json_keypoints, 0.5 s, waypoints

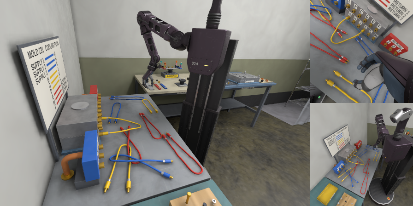R 70 -362 203, -14 25 -96, 82 -51 -26, 27, tips 13 20 104, 20 59 105, 5 59 105, -9 33 56, -18 33 50. Base. Camera 913 235 572, -76 -48 -44, -56 82 7
{"arm": {"points": [87.4, -392.8, 317.4, 51.1, -350.2, 208.7, 89.2, -374.2, 196.6], "thumb": [12.5, 19.6, 104.0], "index": [19.9, 59.0, 105.1], "middle": [5.2, 58.7, 104.8], "ring": [-8.7, 33.5, 55.7], "little": [-18.3, 32.6, 50.2]}, "base": [0.0, 0.0, 0.000]}

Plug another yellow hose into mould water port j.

{"arm": {"points": [64.3, -355.7, 166.2, 56.3, -340.5, 45.2, 95.8, -365.1, 48.5], "thumb": [12.6, 19.1, 104.3], "index": [19.7, 59.1, 105.2], "middle": [5.1, 58.5, 104.7], "ring": [-8.7, 33.4, 55.7], "little": [-18.1, 32.6, 50.2]}}
